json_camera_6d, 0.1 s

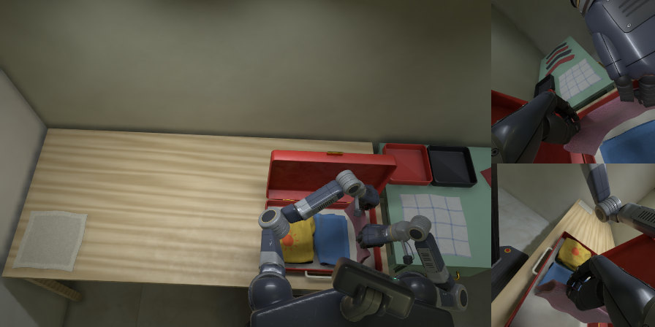R 456 311 1494, -2 47 88, -99 -12 4, 1, tips 15 41 123, 20 56 125, 3 57 125, -12 53 122, -28 53 109. L 467 173 1570, -3 46 89, -100 2 -5, 0, tips 17 -43 123, 21 -59 126, 4 -54 125, -13 -51 121, -28 -53 109. Base. Camera 2450, 3 -46 -89
{"right": {"position": [0.456, 0.311, 1.494], "rotation": [-0.126, 0.876, -0.465, -0.992, -0.122, 0.041], "gripper": 0.001, "thumb": [0.015, 0.041, 0.123], "index": [0.020, 0.056, 0.125], "middle": [0.003, 0.057, 0.125], "ring": [-0.012, 0.053, 0.122], "little": [-0.028, 0.053, 0.109]}, "left": {"position": [0.467, 0.173, 1.570], "rotation": [0.043, 0.886, -0.461, -0.999, 0.023, -0.050], "gripper": 0.000, "thumb": [0.017, -0.043, 0.123], "index": [0.021, -0.059, 0.126], "middle": [0.004, -0.054, 0.125], "ring": [-0.013, -0.051, 0.121], "little": [-0.028, -0.053, 0.109]}, "base": [0.000, 0.000, 0.000]}

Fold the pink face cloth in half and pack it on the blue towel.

{"right": {"position": [0.455, 0.311, 1.493], "rotation": [-0.127, 0.877, -0.464, -0.992, -0.121, 0.043], "gripper": 0.000, "thumb": [0.019, 0.069, 0.109], "index": [0.020, 0.039, 0.118], "middle": [0.004, 0.049, 0.121], "ring": [-0.013, 0.052, 0.121], "little": [-0.028, 0.053, 0.109]}, "left": {"position": [0.466, 0.173, 1.570], "rotation": [0.043, 0.887, -0.460, -0.999, 0.024, -0.048], "gripper": 0.000, "thumb": [0.019, -0.071, 0.109], "index": [0.020, -0.039, 0.118], "middle": [0.004, -0.048, 0.122], "ring": [-0.013, -0.050, 0.121], "little": [-0.028, -0.053, 0.109]}, "base": [0.000, -0.016, 0.000]}
